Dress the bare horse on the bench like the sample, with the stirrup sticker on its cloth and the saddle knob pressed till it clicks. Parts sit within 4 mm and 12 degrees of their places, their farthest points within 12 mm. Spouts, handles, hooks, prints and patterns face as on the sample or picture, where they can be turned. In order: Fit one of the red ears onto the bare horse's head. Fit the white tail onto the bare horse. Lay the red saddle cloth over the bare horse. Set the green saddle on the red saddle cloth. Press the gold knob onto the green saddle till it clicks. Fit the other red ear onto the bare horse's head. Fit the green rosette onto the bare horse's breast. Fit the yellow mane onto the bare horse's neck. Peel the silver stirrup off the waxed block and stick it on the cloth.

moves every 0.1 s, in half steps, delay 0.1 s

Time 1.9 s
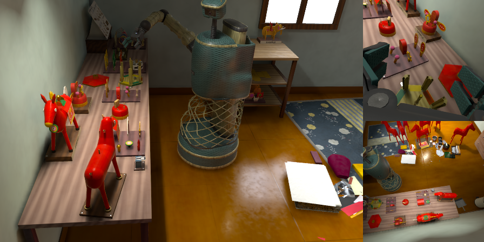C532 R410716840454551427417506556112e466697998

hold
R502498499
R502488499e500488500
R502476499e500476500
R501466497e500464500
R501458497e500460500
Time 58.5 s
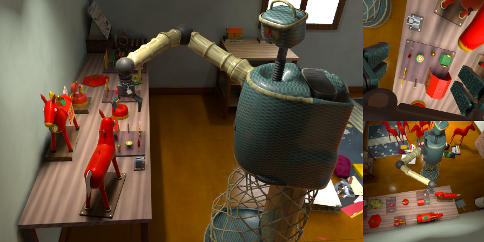C532 R436713607501600497400501494112e509645704

R438544576504498500500
R439548573
R438550572504498502500
R438554572
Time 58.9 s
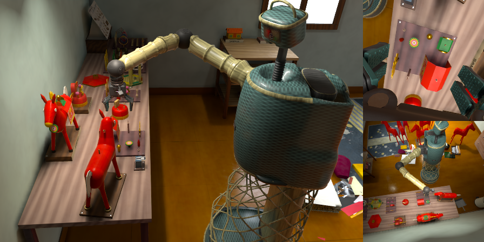C532 R422724623501600499400501492112e509652706

R438558569
R440564563
R442568560503498501500
R449574551
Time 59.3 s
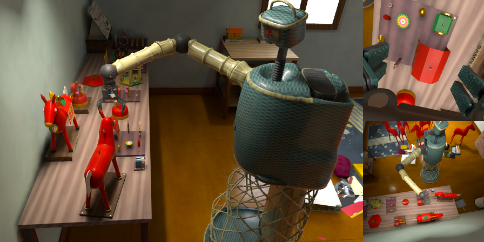C532 R409737638502600500400502491112e506660705

R460576538
R477576523
R489566509
R497550499
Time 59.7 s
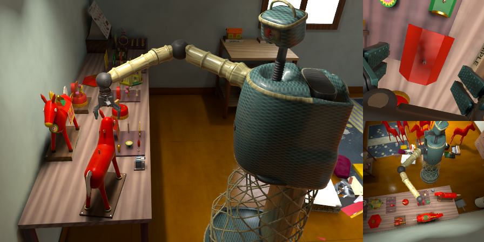C532 R404752644502600500400502491112e504666704

R500534496
R501516497501500502500
hold
hold
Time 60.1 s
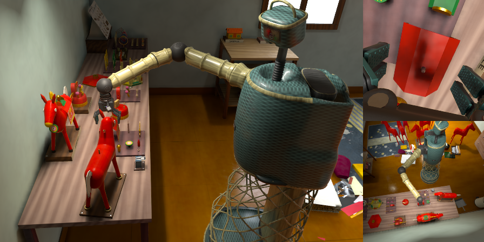C532 R403758644501600500400501491112e503670703

hold
hold
hold
R501498497
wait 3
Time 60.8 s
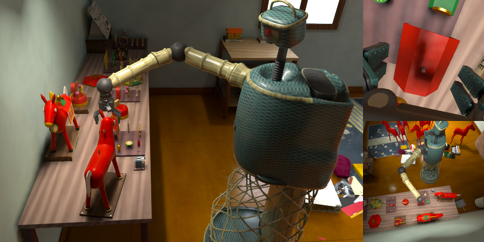C532 R403758644501600500400501491112e503670703

R501510497
R501524497
R501538497e496522498
R499540498e496526498
R500532500
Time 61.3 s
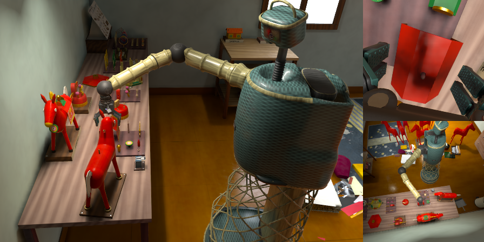C532 R403762643501600500400501491112e502672703

R500518500
R502510499
hold
hold
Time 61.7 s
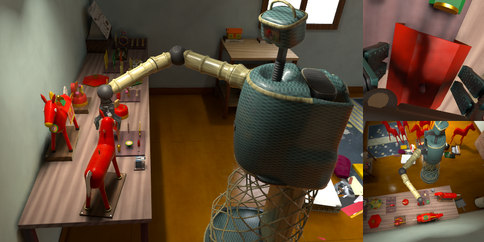C532 R403767643501600500400501491112e502675702

R500498500500500500483
hold
hold
hold
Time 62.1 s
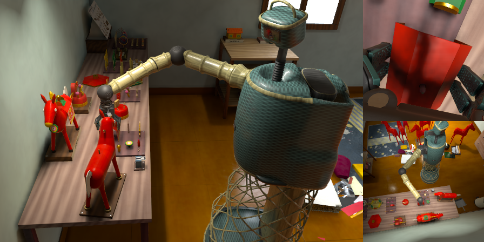C532 R403767643501600500400501491099e502675702

hold
hold
hold
R500490500
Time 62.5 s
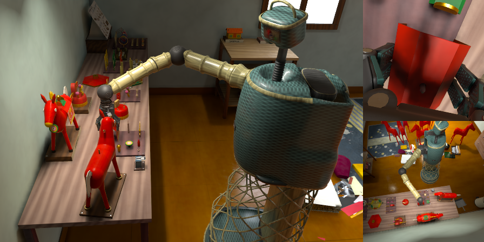C532 R403767643501600500400501491096e502675702

R500480500
R499468498
R501460497
R502446499
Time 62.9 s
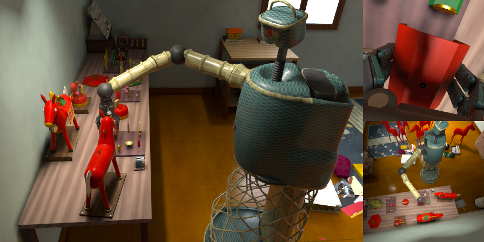C532 R403763643501600500400501491095e502672703

R503432498
R508414493500502500500
R512398488
R518392483
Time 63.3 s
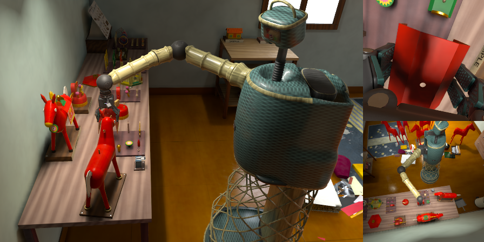C532 R404747643501600500400501492095e505663704

R523394477
R532402472502502499500e516458507
R538406466
R546412459499502498500
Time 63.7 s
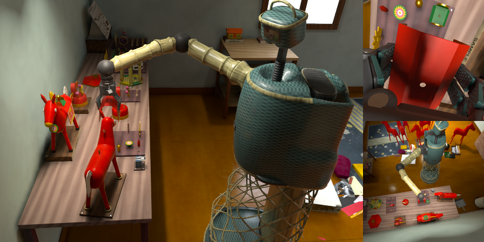C532 R409727638500600501400500492095e507655706

R552418451499502498500
R557426443499504498500
R560432437
R564440432
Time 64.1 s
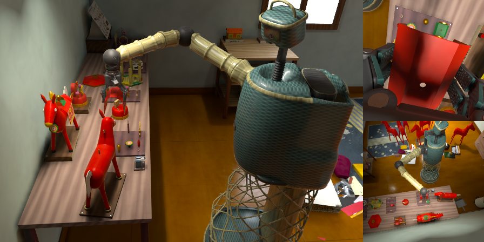C532 R422707627500600500400500495096e512644706

R564444427502502499500
R560448425
R558450421499504498500
R553450417
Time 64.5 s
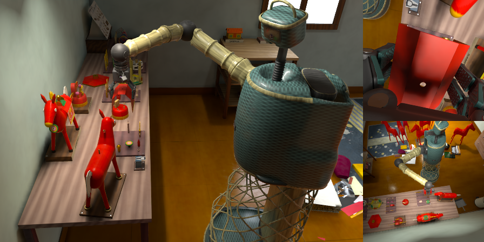C532 R433697614500600502400500496095e513637704

R547450414499504498500
R539450409e480468451
R530452406500504500500e476470444
R517456404500504500500
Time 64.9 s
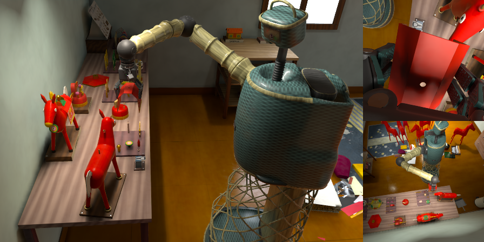C532 R445684593500600501400500499095e509627692

R506458401499504498500
R493464397499504498500
R478472399500504500500
R464480400498504501500
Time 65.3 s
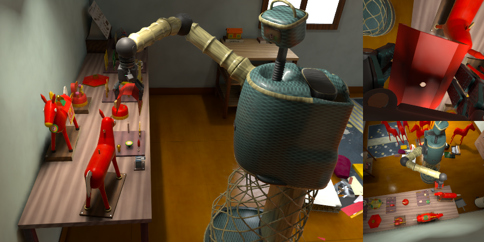C532 R446677575501600501400501502095e504622679

R454488402498504501500
R445500407498504501500
R439514413
R436530419499502503500
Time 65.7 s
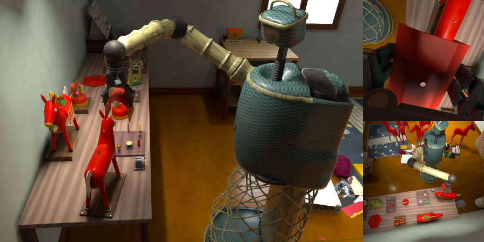C532 R435674551501600501400501505095e495622651

R437546425501504502500
R443564436
R452582450499502503500
R461594465
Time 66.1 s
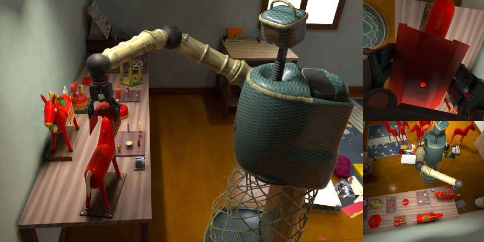C532 R424683537502600502400502507095e490628636

R472600477
R483598487
R491590493498502501500
R497576502
